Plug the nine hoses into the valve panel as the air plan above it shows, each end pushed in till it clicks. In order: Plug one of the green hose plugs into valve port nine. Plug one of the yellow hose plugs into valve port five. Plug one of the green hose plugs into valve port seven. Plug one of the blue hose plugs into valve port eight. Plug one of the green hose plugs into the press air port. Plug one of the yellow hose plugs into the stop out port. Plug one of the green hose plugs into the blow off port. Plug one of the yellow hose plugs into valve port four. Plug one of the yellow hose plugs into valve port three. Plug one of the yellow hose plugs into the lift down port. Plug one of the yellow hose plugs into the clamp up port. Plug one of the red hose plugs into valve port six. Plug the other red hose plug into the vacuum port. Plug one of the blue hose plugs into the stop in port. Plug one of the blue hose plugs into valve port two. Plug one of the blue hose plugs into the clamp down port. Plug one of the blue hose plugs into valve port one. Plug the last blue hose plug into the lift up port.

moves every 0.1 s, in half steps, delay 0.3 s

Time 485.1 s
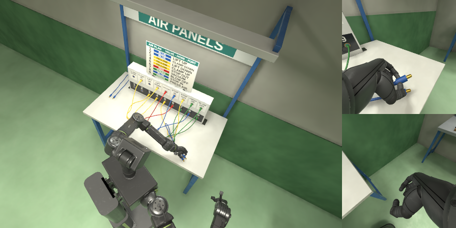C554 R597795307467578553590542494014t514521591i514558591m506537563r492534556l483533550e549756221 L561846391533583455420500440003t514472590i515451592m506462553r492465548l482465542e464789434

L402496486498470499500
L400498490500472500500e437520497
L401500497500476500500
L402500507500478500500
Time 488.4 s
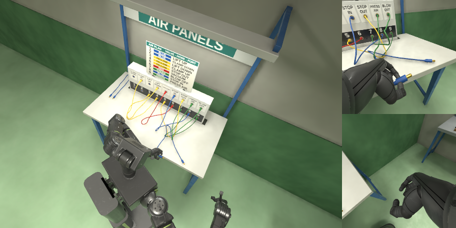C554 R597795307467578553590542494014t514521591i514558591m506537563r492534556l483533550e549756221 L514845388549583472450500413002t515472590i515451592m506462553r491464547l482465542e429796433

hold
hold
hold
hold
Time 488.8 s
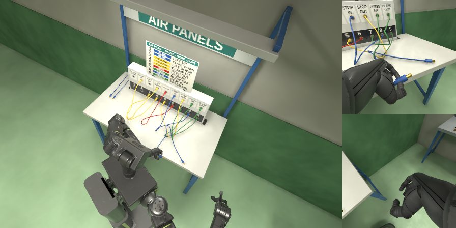C554 R597795307467578553590542494014t514521591i514558591m506537563r492534556l483533550e549756221 L514845388549583472450500413002t515472590i515451592m506462553r491464547l482465542e429796433

hold
hold
hold
hold
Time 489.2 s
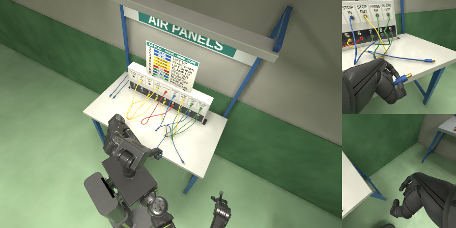C554 R597795307467578553590542494014t514521591i514558591m506537563r492534556l483533550e549756221 L514845388549583472450500413002t515472590i515451592m506462553r491464547l482465542e429796433

hold
hold
hold
hold
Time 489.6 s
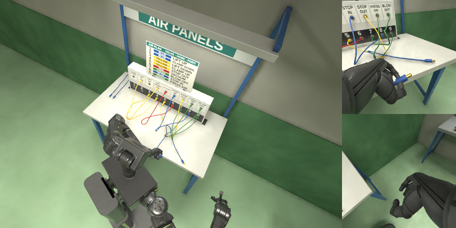C554 R597795307467578553590542494014t514521591i514558591m506537563r492534556l483533550e549756221 L514845388549583472450500413002t515472590i515451592m506462553r491464547l482465542e429796433

hold
hold
hold
hold
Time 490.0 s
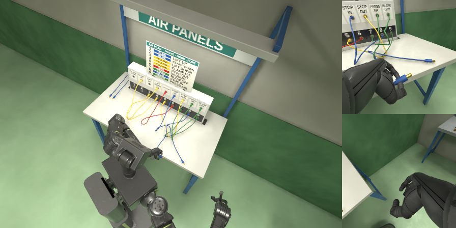C554 R597795307467578553590542494014t514521591i514558591m506537563r492534556l483533550e549756221 L514845388549583472450500413002t515472590i515451592m506462553r491464547l482465542e429796433

hold
hold
hold
hold
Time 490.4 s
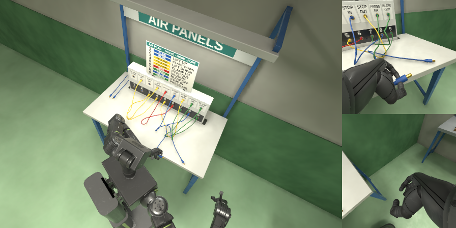C554 R597795307467578553590542494014t514521591i514558591m506537563r492534556l483533550e549756221 L514845388549583472450500413002t515472590i515451592m506462553r491464547l482465542e429796433

hold
hold
hold
hold
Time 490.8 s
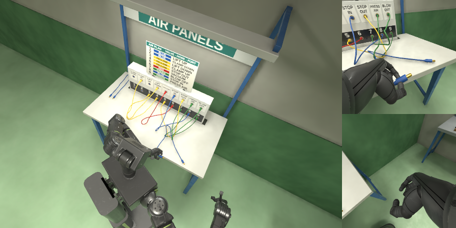C554 R597795307467578553590542494014t514521591i514558591m506537563r492534556l483533550e549756221 L514845388549583472450500413002t515472590i515451592m506462553r491464547l482465542e429796433

hold
Lt502480487
hold
hold
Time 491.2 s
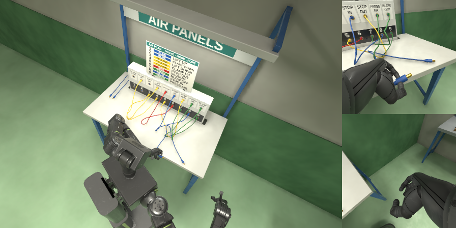C554 R597795307467578553590542494014t514521591i514558591m506537563r492534556l483533550e549756221 L514845388549583472450500413002t515472590i515451592m506462553r491464547l482465542e429796433

hold
hold
hold
hold
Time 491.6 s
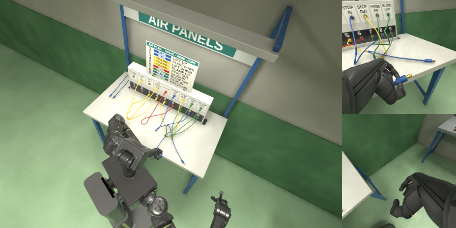C554 R597795307467578553590542494014t514521591i514558591m506537563r492534556l483533550e549756221 L514845388549583472450500413002t514472590i515451592m506462553r491464547l482465542e429796433

hold
hold
hold
hold
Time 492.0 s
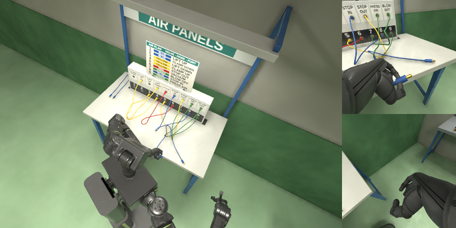C554 R597795307467578553590542494014t514521591i514558591m506537563r492534556l483533550e549756221 L514845388549583472450500413002t514472590i515451592m506462553r491464547l482465542e429796433

hold
hold
hold
hold
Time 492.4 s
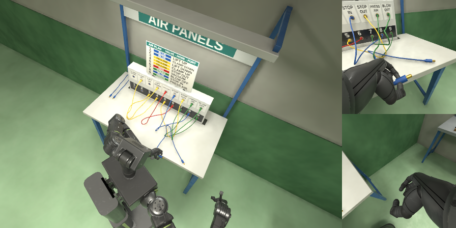C554 R597795307467578553590542494014t514521591i514558591m506537563r492534556l483533550e549756221 L514845388549583472450500413002t514472590i515451592m506462553r491464547l482465542e429796433

hold
hold
hold
hold
hold
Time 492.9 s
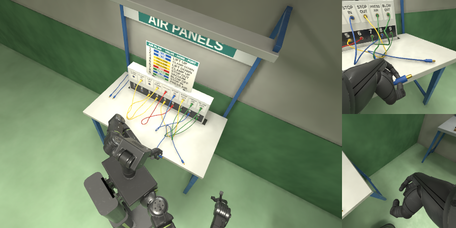C554 R597795307467578553590542494014t514521591i514558591m506537563r492534556l483533550e549756221 L514845388549583472450500413002t513472590i515451592m506462553r491464547l482465542e429796433

hold
hold
hold
hold
hold
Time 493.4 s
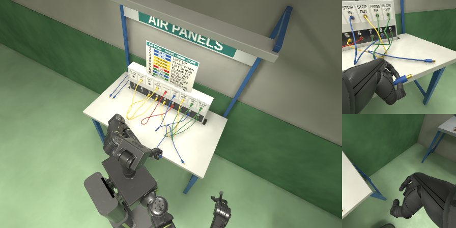C554 R597795307467578553590542494014t514521591i514558591m506537563r492534556l483533550e549756221 L514845388549583472450500413002t513472590i515451592m506462553r491464547l482465542e429796433

hold
hold
hold
hold
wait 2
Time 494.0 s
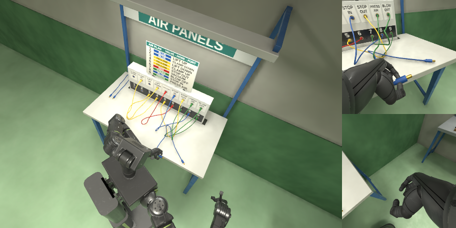C554 R597795307467578553590542494014t514521591i514558591m506537563r492534556l483533550e549756221 L514845388549583472450500413002t513472590i515451592m506462553r491464547l482465542e429796433

hold
hold
hold
hold
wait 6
